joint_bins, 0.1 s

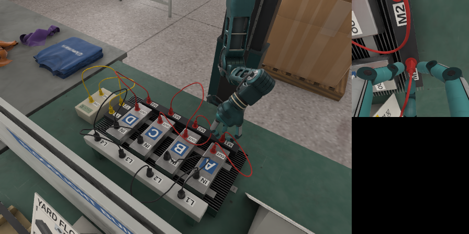R joints -40 7 114 -42 -108 -117, 379 159 128, 0 0 -100, -76 65 0, 26, tips 0 -21 152, 19 11 153, -18 11 153. Torso joints 773. Base. Camera 902 279 769, -57 -36 -74, -56 83 3

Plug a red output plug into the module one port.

128 128 128 128 128 128 45 128 128 128 128 128 128 128 128 128 128 128 128 128
